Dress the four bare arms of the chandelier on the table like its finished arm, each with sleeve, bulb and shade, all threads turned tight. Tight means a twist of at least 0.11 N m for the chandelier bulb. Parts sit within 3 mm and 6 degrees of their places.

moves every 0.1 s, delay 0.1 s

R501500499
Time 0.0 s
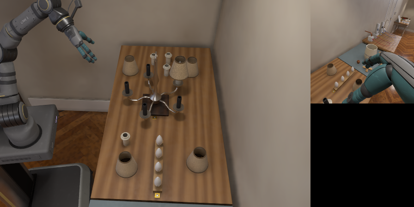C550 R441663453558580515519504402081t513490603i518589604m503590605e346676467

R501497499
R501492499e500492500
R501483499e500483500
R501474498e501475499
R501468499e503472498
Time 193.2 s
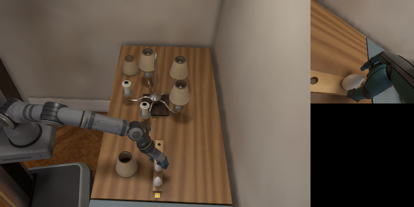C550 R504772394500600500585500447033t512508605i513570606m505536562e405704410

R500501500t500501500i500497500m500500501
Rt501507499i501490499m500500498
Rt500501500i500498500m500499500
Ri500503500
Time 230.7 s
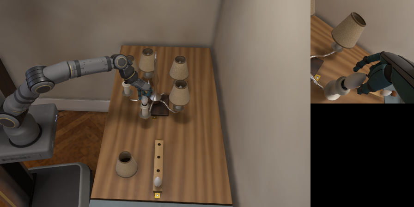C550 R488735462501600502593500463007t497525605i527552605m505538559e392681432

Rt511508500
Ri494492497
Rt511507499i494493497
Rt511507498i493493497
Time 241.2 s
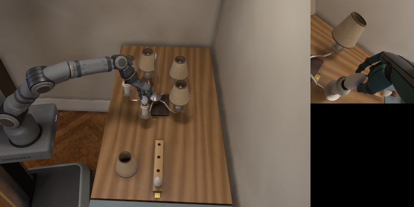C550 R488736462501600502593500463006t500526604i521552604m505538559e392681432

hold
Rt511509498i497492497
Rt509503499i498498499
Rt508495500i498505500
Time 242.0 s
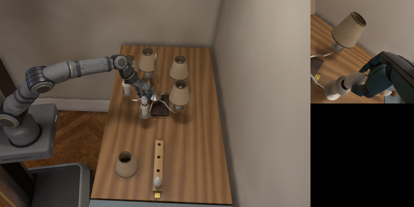C550 R488736462501600502593500463018t511518604i512560605m505538559e392681432

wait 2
Rt501501500m500500502
Ri500501500
Rt501503500i500499500m500499503
R501501499499500500500t500505500i500496500
R501502499498500501500t500505500
Rt500499500i500496500
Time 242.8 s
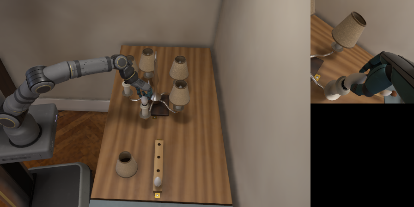C550 R488736462501600502593500463017t513519604i512560605m505537562e392681432

R501501499t500499500i500496500
Ri500496500
Ri500498500
Rt501510498i501493498
R500500500500501500500t502520495i503484495m500500497
R500500500500504500500t503528491i504477491
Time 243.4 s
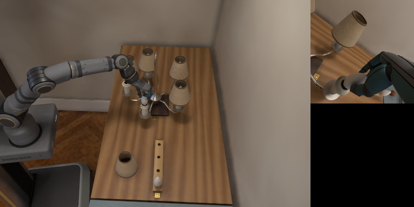C550 R488736461500600500593500463015t512518605i513555605m506537562e393681433

R500500500500509500500t503526491
R501500499500513500500t503526491i504477490m500500497
R501500499500515500500
R500500499500515500500m500500497
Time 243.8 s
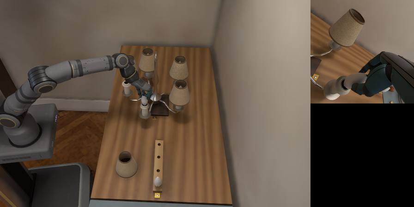C550 R488736461500600500590500456012t511521604i513554605m506537559e394682434

R500501499500515500500t506526491m500500497
R500500499500515500500
R500500499500516500500
R500501498500516500500t509526491i504478491m500501498
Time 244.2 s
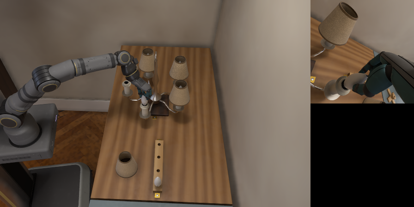C550 R488736462500600500581500441012t508521604i513554605m506537555e396685437

R499501498500515500500
R499500498500511500500
Rt512526491
hold
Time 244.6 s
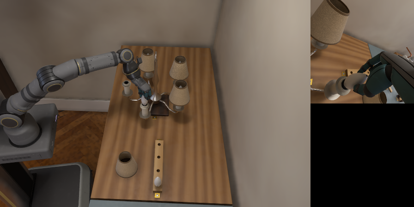C550 R488736461500600501570500428012t507521604i516554605m506538553e398688441

hold
R500501499500508500500t514526491
R500501499500514500500
R500501499500513500500
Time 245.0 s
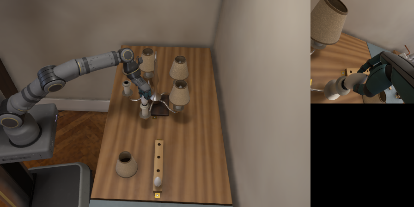C550 R488736461500600501568500426012t507521604i516554605m506538553e399689441

R500500499500508500500
Rt516527490i501478490
R500500499500499500500
hold
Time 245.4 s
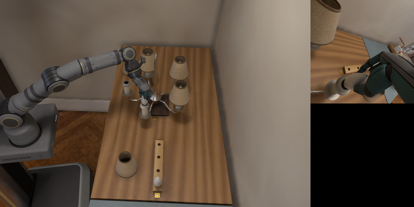C550 R488736461500600500559500419012t507521604i515553605m506538553e400692444

Rt517527490i504480493
hold
hold
R502500501t510518495i500485495
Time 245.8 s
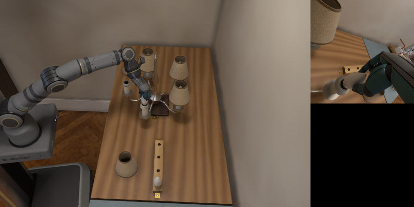C550 R488736461500600500561500420012t509521604i514553605m506538553e400691443

R503499502t501504499i498495498
R502495502t498499500i498500500
R501488501t499499500i499501500
R500476500t500498500i499502500
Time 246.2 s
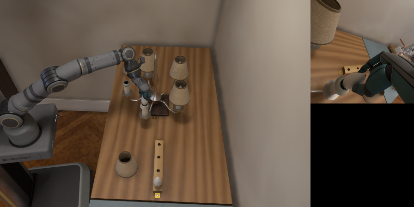C550 R488736461500600500560500420014t508520604i515554605m506538553e400691444

R500466497t500498500i499502500
R501462488500498500500t501493500i499508500m500499502
R503463477501497500500t503490500i499513500m500500505
R507471460501495499500t503489500i499514500m500500505
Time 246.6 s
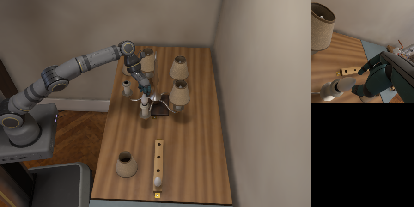C550 R488726460500600500561500420018t509517604i514557605m506538553e400692445

R510481446500494499500t503493500m500500505
R512495436500493500500m500500504
R512506433500492500500m500499504
R512517433500492500500
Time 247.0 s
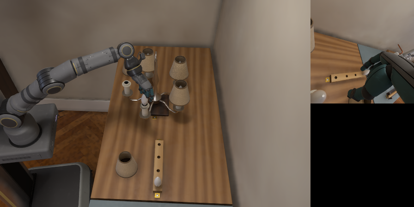C550 R491719445501600501566500425034t512507604i513571605m506537559e398687436

R512524435499492500500
R512530437499492501500
R512533438499492500500
R511536439500493500500
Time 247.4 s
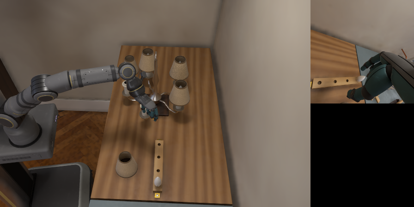C550 R495726423500600500573500431034t512507604i513571605m506536562e397685425

R511538441500493500500
R511539442500493500500
R511541443500493500500
R511542444500493500500
